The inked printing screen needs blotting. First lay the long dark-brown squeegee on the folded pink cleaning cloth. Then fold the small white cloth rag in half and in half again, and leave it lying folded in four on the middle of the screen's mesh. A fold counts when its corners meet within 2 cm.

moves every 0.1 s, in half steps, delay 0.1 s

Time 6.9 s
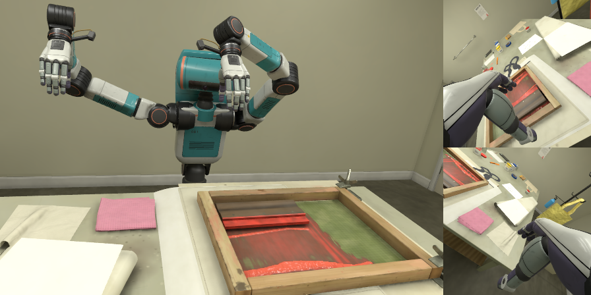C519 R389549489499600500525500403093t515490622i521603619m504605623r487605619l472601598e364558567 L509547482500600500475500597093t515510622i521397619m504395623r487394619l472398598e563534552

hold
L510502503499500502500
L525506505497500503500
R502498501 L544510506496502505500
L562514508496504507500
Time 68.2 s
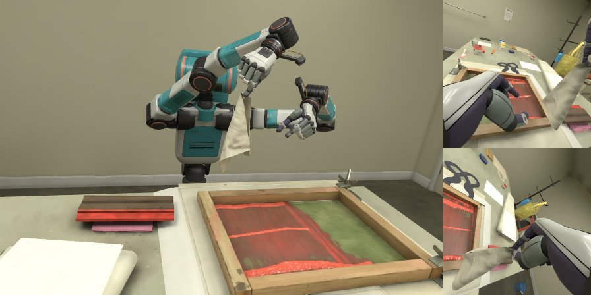C519 R522538475462593497465483408000t514544620i518556621m507533570r492528564l483531556e489536540 L557567490423558473467500594019t515479622i515426623m507464587r491469578l481468570e619578592

L500498503
hold
hold
hold
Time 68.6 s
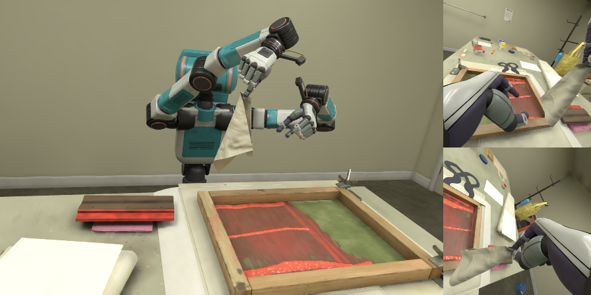C519 R522537475462593497465483408000t514544620i518556621m507533570r492528564l483531556e489536540 L557567490423558473466500594019t515479622i515426623m507464587r491469578l481468570e619578592

hold
hold
R499498502 L499498502
hold
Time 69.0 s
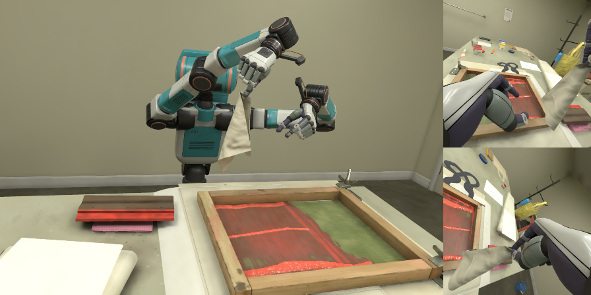C519 R522537475462593497465483408000t514544620i518556621m507533570r492528564l483531556e489536540 L557567490423558473467500594019t515479622i515426623m507464587r491469578l481468570e619578592

R503500500 L502500501
hold
L502498501
hold
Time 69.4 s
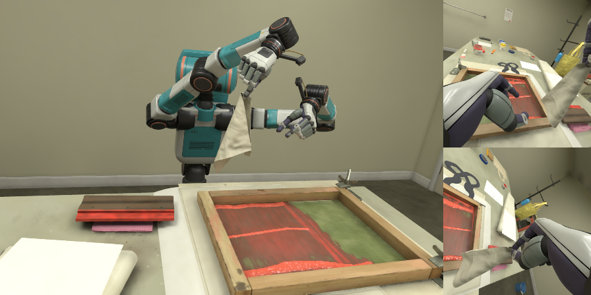C519 R523537475462593497465483408000t514544620i518556621m507533570r492528564l483531556e490537541 L557567490423558473466500594019t515479622i515426623m507464587r491469578l481468570e619578592

hold
hold
hold
hold
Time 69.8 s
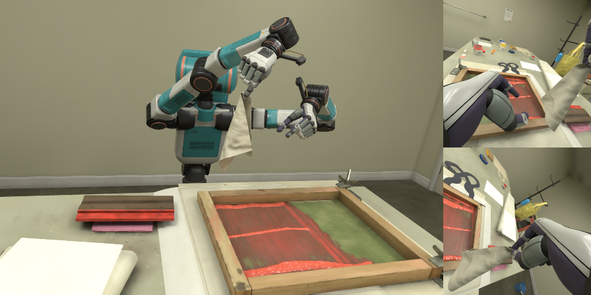C519 R523538475462593497465483408000t514544620i518556621m507533570r492528564l483531556e490537540 L557567490423558473466500594019t515479622i515426623m507464587r491469578l481468570e619578592

hold
hold
hold
hold
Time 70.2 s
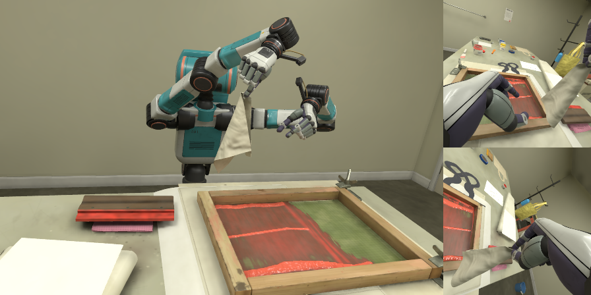C519 R523538475462593497465483408000t514544620i518556621m507533570r492528564l483531556e490537541 L557567490423558473466500594019t515479622i515426623m507464587r491469578l481468570e619578593

R497498503 L497498503
hold
L497500497
R497498500
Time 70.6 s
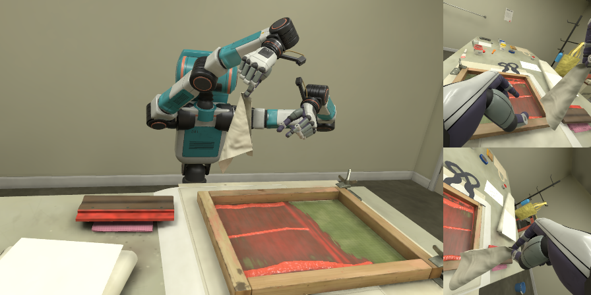C519 R523538475462593497465483408000t514544620i518556621m507533570r492528564l483531556e489536540 L557567490423558473466500594019t515479622i515426623m507464587r491469578l481468570e619578592

hold
hold
hold
hold
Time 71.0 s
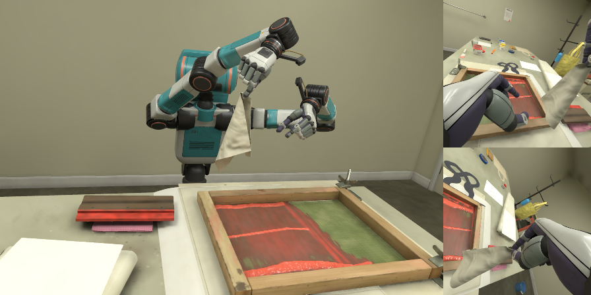C519 R522538475462593497465483408000t514544620i518556621m507533570r492528564l483531556e489536540 L557567490423558473467500594019t515479622i515426623m507464587r491469578l481468570e619578592

hold
hold
hold
hold
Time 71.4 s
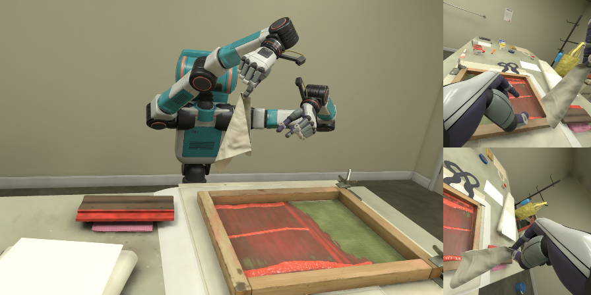C519 R522538475462593497465483408000t514544620i518556621m507533570r492528564l483531556e489536540 L557567490423558473467500594019t515479622i515426623m507464587r491469578l481468570e619578592

hold
hold
L500498503
hold
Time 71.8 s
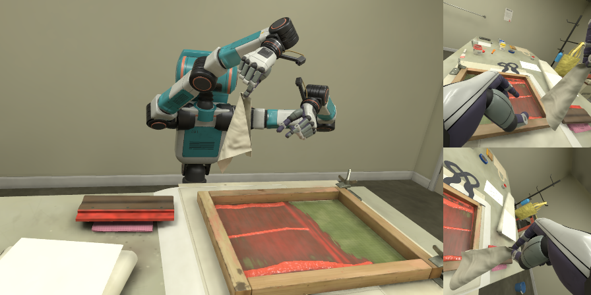C519 R522538474462593497465483408000t514544620i518556621m507533570r492528564l483531556e489536540 L557567490423558473467500594019t515479622i515426623m507464587r491469578l481468570e619578592

hold
R500500500 L500500500
R503500500
hold
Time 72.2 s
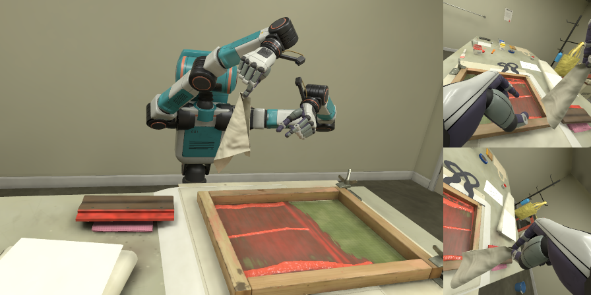C519 R522538475462593497465483408000t514544620i518556621m507533570r492528564l483531556e489536540 L557567490423558473466500594019t515479622i515426623m507464587r491469578l481468570e619578592

L502498501
hold
R497498500
hold
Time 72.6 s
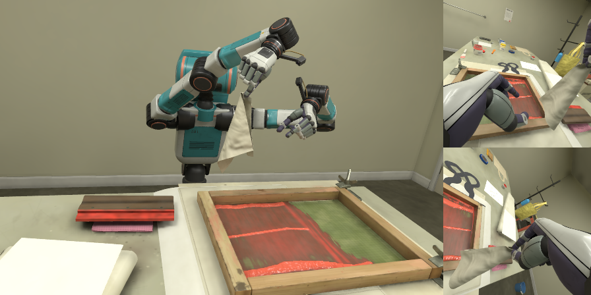C519 R523538475462593497465483408000t514544620i518556621m507533570r492528564l483531556e489536540 L557567490423558473466500594019t515479622i515426623m507464587r491469578l481468570e619578592

L497500500
hold
hold
hold
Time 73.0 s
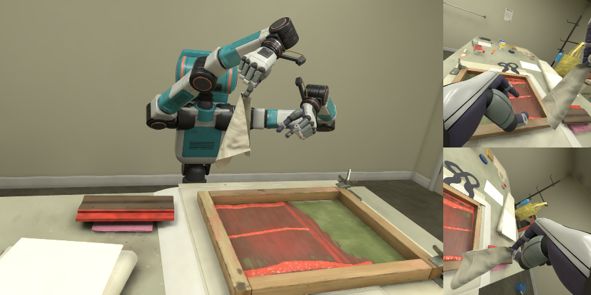C519 R522538475462593497465483408000t514544620i518556621m507533570r492528564l483531556e489536540 L557567490423558473466500594019t515479622i515426623m507464587r491469578l481468570e619578592

hold
hold
hold
hold
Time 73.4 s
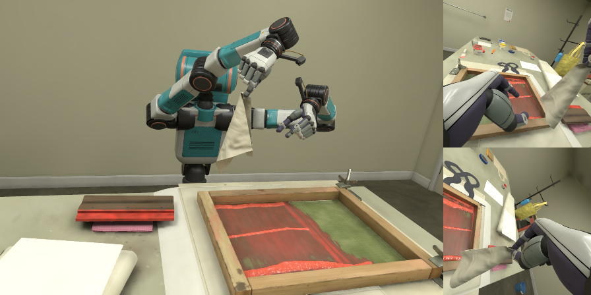C519 R522538475462593497465483408000t514544620i518556621m507533570r492528564l483531556e489536540 L557567490423558473466500594019t515479622i515426623m507464587r491469578l481468570e619578592

hold
hold
L498500499
hold
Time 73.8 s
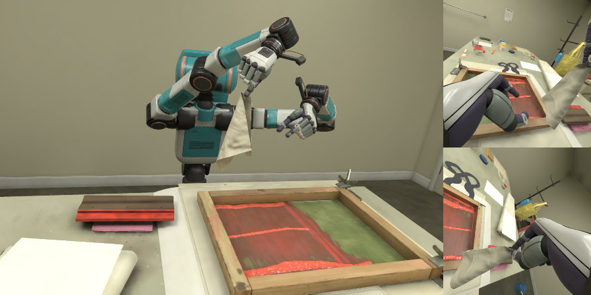C519 R523538475462593497465483408000t514544620i518556621m507533570r492528564l483531556e489536540 L557567490423558472466500594019t515479622i515426623m507464587r491469578l481468570e619578593

hold
hold
hold
hold
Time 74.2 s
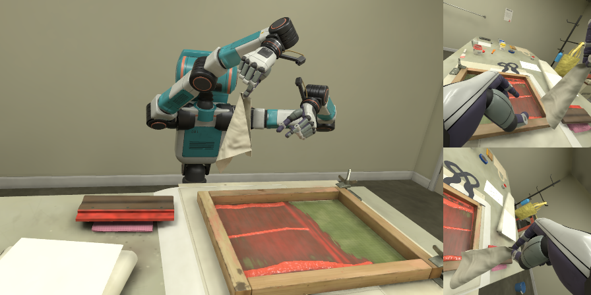C519 R522538475462593497465483408000t514544620i518556621m507533570r492528564l483531556e489536540 L557567490423558473467500594019t515479622i515426623m507464587r491469578l481468570e619578592

L500498503
hold
hold
hold
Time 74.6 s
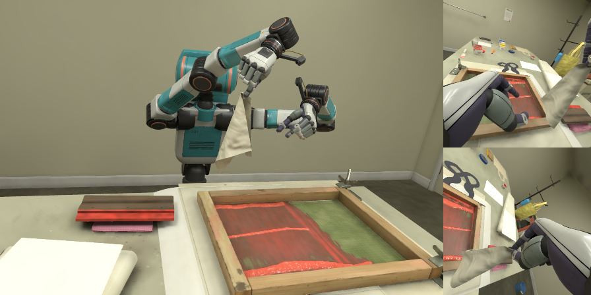C519 R522538475462593497465483408000t514544620i518556621m507533570r492528564l483531556e489536540 L557567490423558473466500594019t515479622i515426623m507464587r491469578l481468570e619578592

hold
hold
hold
hold
